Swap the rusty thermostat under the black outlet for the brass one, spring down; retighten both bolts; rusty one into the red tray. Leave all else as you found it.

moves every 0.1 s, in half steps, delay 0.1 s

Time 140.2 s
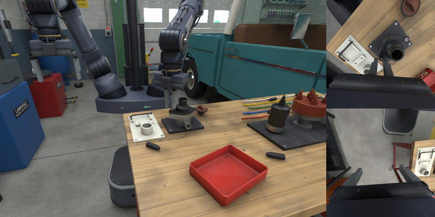C523 R413539402500600500596500528110e392467476 L510565402500600500592500461015e533475470

L500498502500372500500
L500498502500374500500
L500500502500374500500
L500500502500374500500
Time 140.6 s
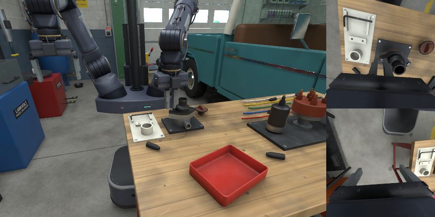C523 R413539402500600500596500528110e392467476 L510565402500600500587500549015e527473471

L502500502500374500500
L504502504500372500500
L506506504500372500500
L506510502500374500500
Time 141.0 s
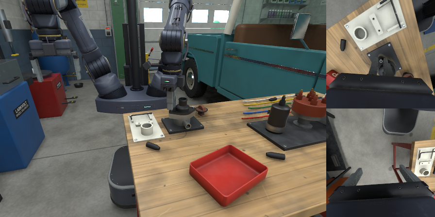C523 R413539402500600500596500528110e392467476 L510566402500600500518500598015e521472471

L504510502500372500500e472500496
L502506502500374500500
L502502502500384500485
L500500502500422498500
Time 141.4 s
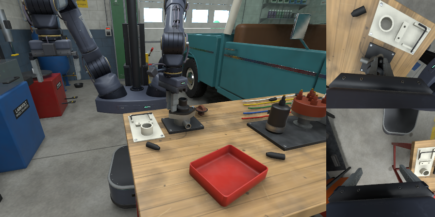C523 R413539402500600500596500528110e392467476 L511568402499600500434499575015e515472471

L500500502500470498500
L500498502
hold
hold
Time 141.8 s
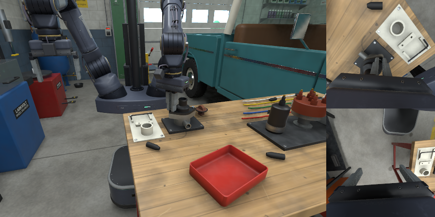C523 R413539402500600500596500528110e392467476 L511568402500600500418500558009e512472471

L502498504500508500500
L502498504500550500500
L502498504500596500500
L502498502500620500500
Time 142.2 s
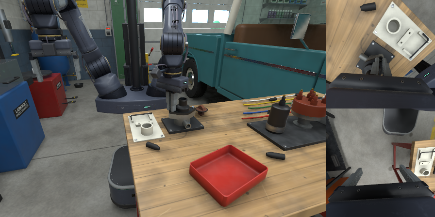C523 R413539402500600500596500528110e392467476 L511568402500600500433500574009e513472471

L502498502500628500500
L502498502500626500500
L502498502500626500500
L502498502500628500500
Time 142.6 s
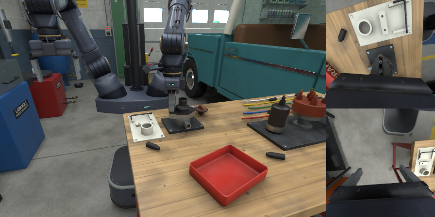C523 R413539402500600500596500528110e392467476 L511568402500600500515500599009e520472471

L502498502500630500500
L502498502500628500500
L502498502500626500500
L502498500500628500500
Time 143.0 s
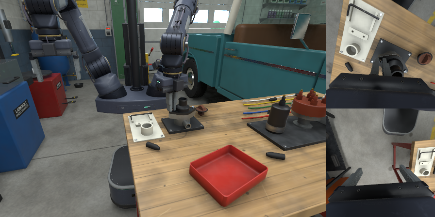C523 R413539402500600500596500528110e392467476 L511568402500600500587500549009e527473470

L500498500500626500500
L500498500500628500500
L500498500500628500500
L500498500498626500500
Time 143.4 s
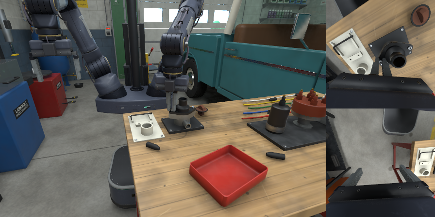C523 R413539402500600500596500528110e392467476 L511568402500600500593500462009e532475469

L500498500498626500500
L500498502500626500500
L500498502500628500500
L500498502500626500500
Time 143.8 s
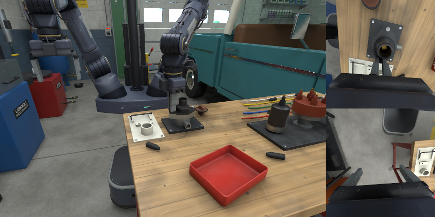C523 R413539402500600500596500528110e392467476 L511568402500600500529500404009e538478469

L500498502500618500510
L500498502500578500506
L500498502500532502500
hold
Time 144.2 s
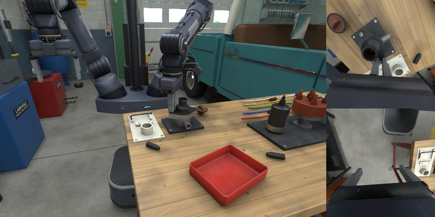C523 R413539402500600500596500528110e392467476 L511568402500600500463500407009e542480468

L500498502500500500500
hold
hold
hold
L500494502500450500500
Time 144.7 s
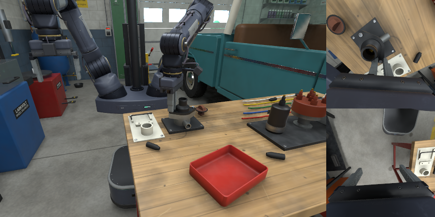C523 R413539402500600500596500528110e392467476 L511568402500600500462500407015e542480468

L498488502500400500500
L496484502500374500500
L496488502500374500500
L496492500500372500500
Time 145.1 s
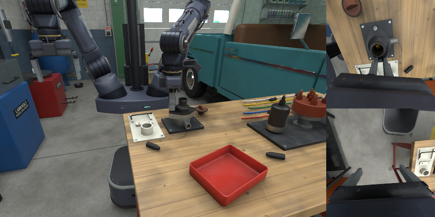C523 R413539402500600500596500528110e392467476 L511566402500600500516500401015e539478469

L496498500500374500500
L496498500500374500500
L498498502500374500500
L500498502500372500500
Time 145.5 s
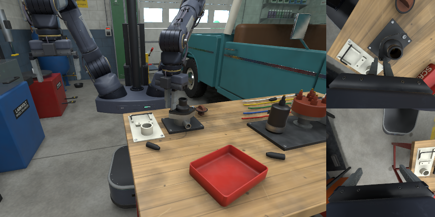C523 R413539402500600500596500528110e392467476 L510566402500600500587500451015e533475470

L500500502500372500500e480494501
L500500502500372500500
L500498502500372500500
L500498502500374500500
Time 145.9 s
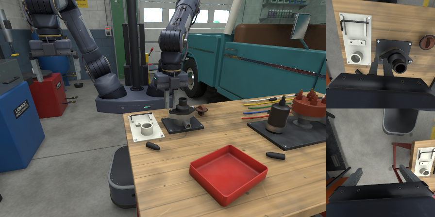C523 R413539402500600500596500528110e392467476 L510566402500600500592500538015e528474470

L500500502500372500500
L504502502500374500500
L506506504500374500500
L506508504500374500500
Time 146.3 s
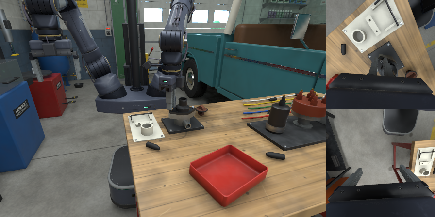C523 R413539402500600500596500528110e392467476 L510566402500600500528500596015e522472471

L504510504500374500500
L502508502500374500500
L500504502500380500485
L500498502500422500500
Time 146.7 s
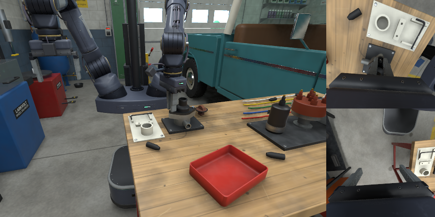C523 R413539402500600500596500528110e392467476 L511568402500600500443500582015e516472471

hold
hold
hold
hold
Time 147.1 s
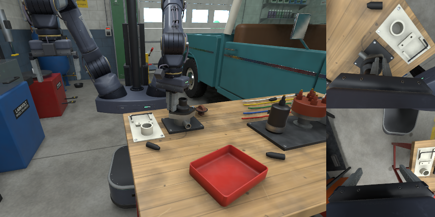C523 R413539402500600500596500528110e392467476 L511568402500600500418500558009e513472471

L500500502500508500500
L500500502500550500500
L500500502500596500500
L500500502500622500500
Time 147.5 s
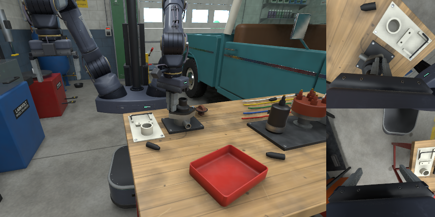C523 R413539402500600500596500528110e392467476 L511568402500600500434500575009e514472471

L500500502500624500500
L500500502500624500500
L500500502500626502500
L500500502500626502500
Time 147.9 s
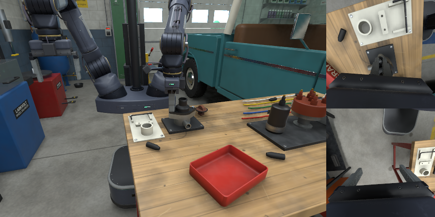C523 R413539402500600500596500528110e392467476 L511568402501600500516500599009e521472471

L500500502500626500500
L500500502500626500500
L500500502500628500500
L500500502500624500500
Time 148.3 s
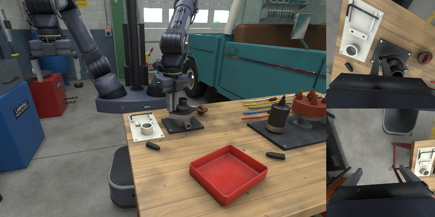C523 R413539402500600500596500528110e392467476 L511568402500600500587500549009e527474470

L500500502500626500500
L500500502500628500500
L500500502500626500500
L500500502500626500500
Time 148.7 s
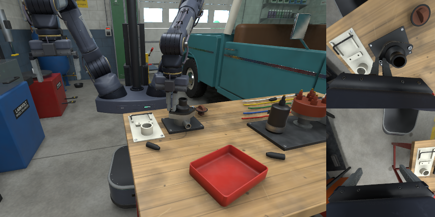C523 R413539402500600500596500528110e392467476 L511568402500600500593500463009e533475469

L500500502500628500500
L500500502500626500500
L500500502500628500500
L500500502500628500500
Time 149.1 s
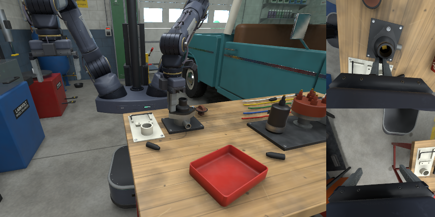C523 R413539402500600500596500528110e392467476 L511568402500600500529500404009e538478469

L500500502500618500510
L500500502500576500506
L500500502500532500500
L500500502500506500500
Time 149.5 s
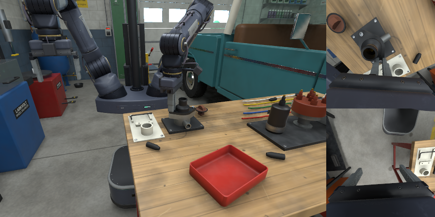C523 R413539402500600500596500528110e392467476 L511568402500600500463500407012e542480468

L500498502500492500500
L500492502500450500500e498498500
L500486502500404500500e488490503
L498486502500378500500
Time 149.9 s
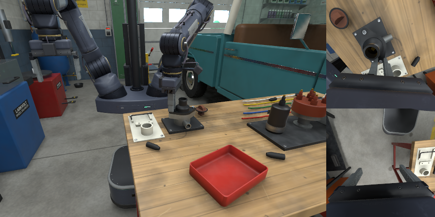C523 R413539402500600500596500528110e392467476 L511567402500600500484500401015e542480468

L496490500500374500500
L496494500500370500500
L494496500498374500500
L496498500498374500500
